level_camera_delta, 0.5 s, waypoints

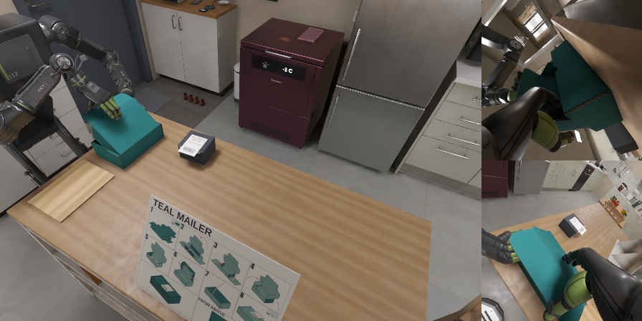R -534 673 922, -13 99 3, 98 13 -13, 96, tips 15 -12 123, 21 106 124, 4 106 125, -12 107 121, -28 104 102. L -443 746 1023, 84 0 -54, 53 11 84, 41, tips 15 -15 124, 21 -72 125, 3 -70 125, -13 -72 121, -29 -75 109. Base. Camera 1702, 2 71 70, 100 -3 0

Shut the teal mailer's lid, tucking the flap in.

R500500500500500500500t501502500i500500500m500500500r500500500l500500500 L500500500500500500501t500498500i500497500m501494500r500496501l501498500 B500500500
